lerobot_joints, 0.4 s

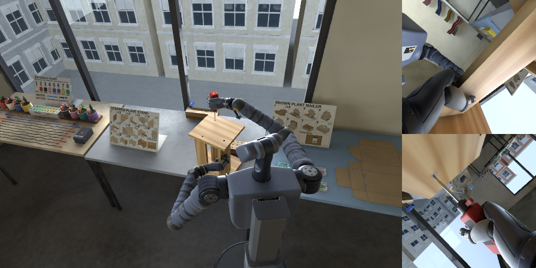R joints 83 2 -56 76 49 -47 -79, 685 158 1279, 97 23 -8, -24 93 -27, 0, tips 23 33 125, 21 47 113, 5 33 95, -8 32 94, -27 43 104. L joints -2 37 -13 110 -46 53 -9, 456 112 1002, 76 -60 25, 62 79 1, 11, tips 15 -33 124, 21 -59 125, 3 -59 125, -13 -59 121, -27 -59 108. Torso joints 717. Base. Camera -663 232 2225, 74 1 -67, -6 -100 -8
{"right_j1.pos": 82.8, "right_j2.pos": 2.1, "right_j3.pos": -56.0, "right_j4.pos": 75.8, "right_j5.pos": 49.4, "right_j6.pos": -46.7, "right_j7.pos": -79.3, "right_grip.pos": 0, "right_thumb_x.pos": 23.1, "right_thumb_y.pos": 33.2, "right_thumb_z.pos": 124.7, "right_index_x.pos": 20.6, "right_index_y.pos": 47.2, "right_index_z.pos": 112.7, "right_middle_x.pos": 5.4, "right_middle_y.pos": 33.1, "right_middle_z.pos": 94.6, "right_ring_x.pos": -7.8, "right_ring_y.pos": 32.0, "right_ring_z.pos": 94.2, "right_little_x.pos": -27.1, "right_little_y.pos": 43.2, "right_little_z.pos": 103.8, "left_j1.pos": -2.4, "left_j2.pos": 36.8, "left_j3.pos": -12.7, "left_j4.pos": 110.3, "left_j5.pos": -46.1, "left_j6.pos": 53.4, "left_j7.pos": -8.8, "left_grip.pos": 12, "left_thumb_x.pos": 15.4, "left_thumb_y.pos": -33.0, "left_thumb_z.pos": 123.9, "left_index_x.pos": 21.0, "left_index_y.pos": -59.0, "left_index_z.pos": 125.5, "left_middle_x.pos": 3.0, "left_middle_y.pos": -59.4, "left_middle_z.pos": 125.0, "left_ring_x.pos": -12.6, "left_ring_y.pos": -59.2, "left_ring_z.pos": 121.0, "left_little_x.pos": -27.3, "left_little_y.pos": -58.9, "left_little_z.pos": 108.4, "t1.pos": 716.8, "forward.pos": 0.0, "left.pos": 0.0, "turn_left.pos": 0.0}

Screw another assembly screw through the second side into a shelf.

{"right_j1.pos": 82.3, "right_j2.pos": 1.4, "right_j3.pos": -56.9, "right_j4.pos": 75.9, "right_j5.pos": 45.0, "right_j6.pos": -47.7, "right_j7.pos": -75.5, "right_grip.pos": 0, "right_thumb_x.pos": 20.2, "right_thumb_y.pos": 53.7, "right_thumb_z.pos": 119.3, "right_index_x.pos": 19.4, "right_index_y.pos": 32.9, "right_index_z.pos": 104.2, "right_middle_x.pos": 6.1, "right_middle_y.pos": 26.0, "right_middle_z.pos": 77.7, "right_ring_x.pos": -5.9, "right_ring_y.pos": 25.0, "right_ring_z.pos": 84.7, "right_little_x.pos": -16.8, "right_little_y.pos": 35.7, "right_little_z.pos": 98.3, "left_j1.pos": -2.3, "left_j2.pos": 36.6, "left_j3.pos": -12.6, "left_j4.pos": 110.1, "left_j5.pos": -45.7, "left_j6.pos": 53.6, "left_j7.pos": -8.8, "left_grip.pos": 0, "left_thumb_x.pos": 21.7, "left_thumb_y.pos": -82.2, "left_thumb_z.pos": 91.9, "left_index_x.pos": 19.2, "left_index_y.pos": -30.2, "left_index_z.pos": 111.3, "left_middle_x.pos": 4.4, "left_middle_y.pos": -45.6, "left_middle_z.pos": 118.2, "left_ring_x.pos": -11.6, "left_ring_y.pos": -50.4, "left_ring_z.pos": 117.1, "left_little_x.pos": -26.3, "left_little_y.pos": -55.5, "left_little_z.pos": 107.4, "t1.pos": 716.4, "forward.pos": 0.0, "left.pos": 0.0, "turn_left.pos": 0.0}
